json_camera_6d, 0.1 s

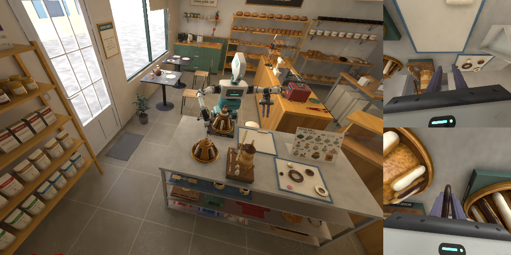R 211 53 1669, 34 79 51, 28 -60 75, 23. L 744 -113 1609, -7 100 1, 100 6 0, 31. Base. Camera 1202, 5 -77 -64
{"right": {"position": [0.211, 0.053, 1.669], "rotation": [-0.897, 0.117, 0.426, 0.277, -0.603, 0.749], "gripper": 0.023}, "left": {"position": [0.744, -0.113, 1.609], "rotation": [-0.004, -0.009, 1.000, 0.998, 0.065, 0.005], "gripper": 0.031}, "base": [0.000, 0.000, 0.000]}

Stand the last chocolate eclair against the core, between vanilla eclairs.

{"right": {"position": [0.170, 0.061, 1.646], "rotation": [-0.757, 0.041, 0.652, 0.546, -0.509, 0.666], "gripper": 0.019}, "left": {"position": [0.743, -0.113, 1.610], "rotation": [-0.004, -0.009, 1.000, 0.998, 0.064, 0.005], "gripper": 0.031}, "base": [0.000, 0.000, 0.000]}
